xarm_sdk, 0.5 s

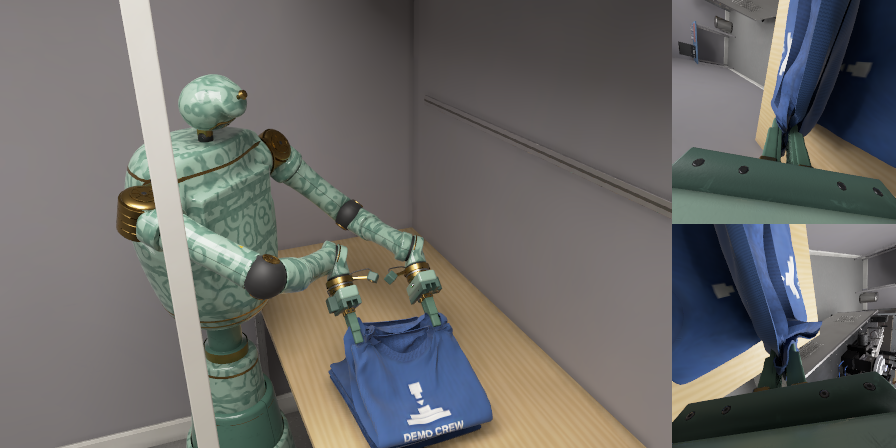R 438 -16 209, 53 -41 -74, 54 -51 67, 8. L 579 132 207, 56 -52 -64, -47 44 -77, 8. Base. Camera 1037 -1114 1072, -46 79 -41, 87 49 -4
right.set_servo_cartesian([438.1, -16.2, 208.9, 138.0, -2.5, 49.4])
right.set_gripper_position(59)
left.set_servo_cartesian([579.2, 131.6, 206.9, -130.0, -0.2, -133.1])
left.set_gripper_position(61)
base.move(0.0, 0.0, 0.0)

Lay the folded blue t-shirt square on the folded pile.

right.set_servo_cartesian([415.0, 2.7, 171.1, 137.6, -3.7, 51.9])
right.set_gripper_position(43)
left.set_servo_cartesian([552.3, 154.0, 169.4, -130.1, -0.4, -131.8])
left.set_gripper_position(36)
base.move(0.0, -0.1, 0.0)
